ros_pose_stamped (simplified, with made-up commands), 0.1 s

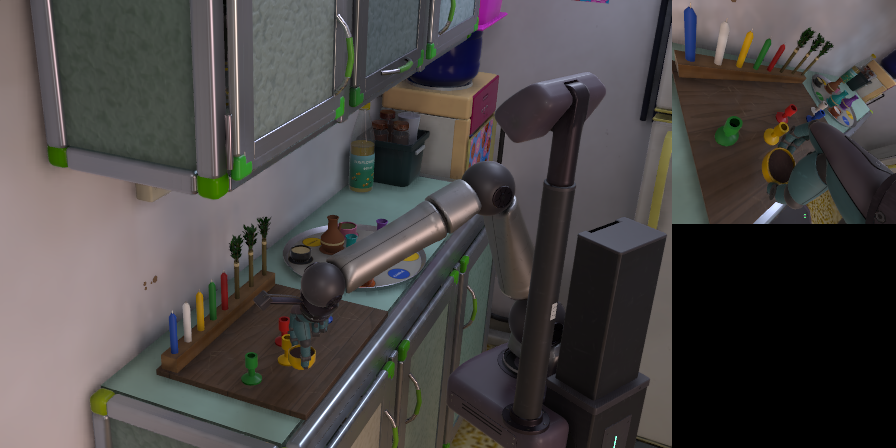R 265 443 79, -1 0 -100, 90 -43 -1, 48, tips 15 14 124, 24 77 125, 6 76 125, -10 42 56, -22 42 51. Base. Camera -867 1236 976, 72 -55 -41, -60 -80 3
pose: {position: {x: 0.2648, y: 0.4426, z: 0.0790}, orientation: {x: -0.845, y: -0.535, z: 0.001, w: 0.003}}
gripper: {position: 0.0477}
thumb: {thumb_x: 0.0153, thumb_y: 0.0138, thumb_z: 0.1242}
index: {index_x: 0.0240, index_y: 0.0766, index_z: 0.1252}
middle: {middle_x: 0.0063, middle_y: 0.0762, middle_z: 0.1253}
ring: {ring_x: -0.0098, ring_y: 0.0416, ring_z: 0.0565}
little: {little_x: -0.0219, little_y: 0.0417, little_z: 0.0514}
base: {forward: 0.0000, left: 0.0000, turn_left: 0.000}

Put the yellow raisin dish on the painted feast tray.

pose: {position: {x: 0.2896, y: 0.3804, z: 0.0875}, orientation: {x: -0.852, y: -0.524, z: 0.004, w: -0.001}}
gripper: {position: 0.0331}
thumb: {thumb_x: 0.0160, thumb_y: 0.0271, thumb_z: 0.1226}
index: {index_x: 0.0235, index_y: 0.0700, index_z: 0.1244}
middle: {middle_x: 0.0056, middle_y: 0.0697, middle_z: 0.1233}
ring: {ring_x: -0.0107, ring_y: 0.0423, ring_z: 0.0558}
little: {little_x: -0.0218, little_y: 0.0423, little_z: 0.0507}
